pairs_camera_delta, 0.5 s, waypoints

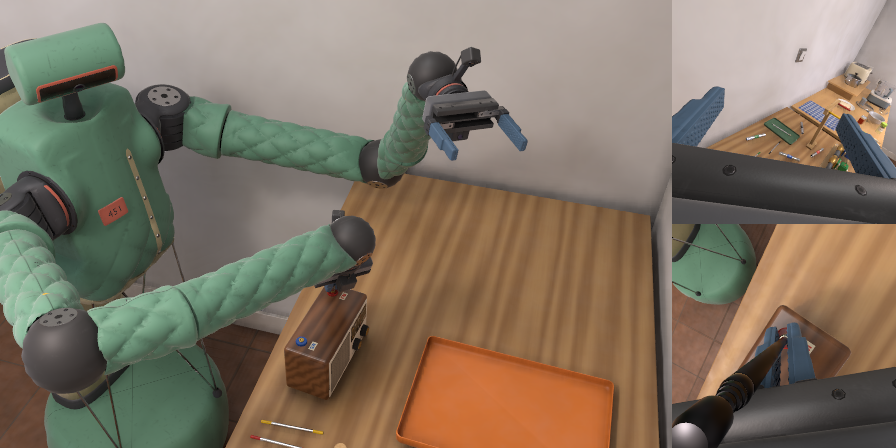R -7 120 1477, -15 44 89, 93 -24 28, 9. L 234 -121 1149, 31 65 -69, -95 15 -29, 110. Base. Camera 1171, 0 -77 -63

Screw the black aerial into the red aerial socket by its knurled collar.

R: position x=+0 y=+1 z=-1 rotation rx=+0.0 ry=+33.1 rz=+27.3 grip=-9 | L: position x=+0 y=+1 z=+0 rotation rx=+0.0 ry=-0.1 rz=+0.1
